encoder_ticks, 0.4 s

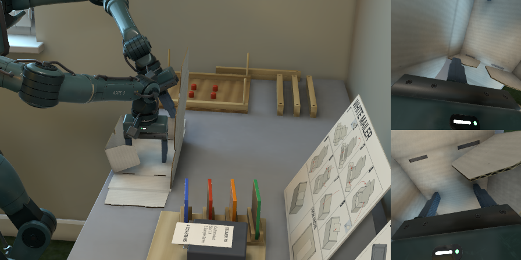R joints 77 14 -99 67 90 -66 -39, 524 -19 816, -1 19 -98, -100 -4 0, 80. L joints 93 32 -113 94 -118 54 -14, 572 131 885, 48 -6 -87, -87 -2 -48, 0. Torso joints 393. Base. Camera 801 -1561 1575, -9 91 -40, 99 11 2
2930,2206,926,2815,3074,1294,1604,80,3107,2411,758,3116,708,2662,1884,0,393,0,0,2048

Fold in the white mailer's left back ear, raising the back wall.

2914,2200,921,2802,3066,1313,1599,80,3094,2412,752,3117,692,2650,1894,0,392,0,0,2048
